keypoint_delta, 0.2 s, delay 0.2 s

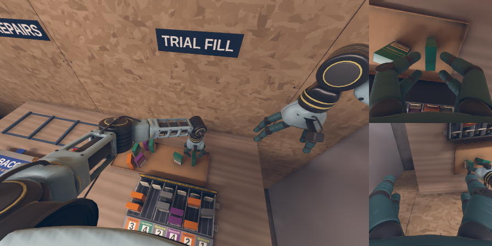R 287 342 237, 0 100 0, -95 0 30, 112, tips 19 -66 131, 19 66 131, -19 66 131, -19 -66 131. L 52 667 371, 0 100 -1, 100 0 -7, 30, tips 19 23 130, 19 -24 131, -19 -23 131, -19 24 131. Base. Head 17 49. Camera 785, 0 75 66, 100 0 0

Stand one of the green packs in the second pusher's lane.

R500500500 L500509499505501502496501504i500500500m500500500r500500500 B500500500
